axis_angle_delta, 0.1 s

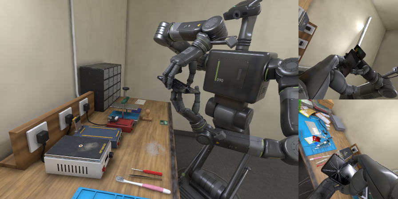R 478 -2 324, -3 -14 -99, 96 -27 1, 69, tips 15 5 124, 24 89 125, 6 89 126, -10 43 56, -22 41 51. L 426 6 304, -7 -23 97, -96 28 0, 66, tips 15 -6 125, 22 -87 125, 4 -88 126, -13 -88 122, -27 -88 110. Camera 905 341 431, -62 -72 -31, -78 62 9

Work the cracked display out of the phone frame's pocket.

right position: 0.0 0.0 0.0; gripper: 5.4; thumb: 0.2 3.7 -0.6; index: -0.1 -2.0 -0.1; middle: 0.0 -1.9 -0.3; ring: 0.0 0.0 0.0; little: 0.1 -0.1 0.1
left position: -0.1 -0.3 0.5; gripper: 6.6; thumb: 0.0 0.1 0.0; index: 0.0 0.0 0.0; middle: -0.1 0.1 -0.1; ring: 0.0 0.0 0.0; little: 0.0 -0.2 -0.1
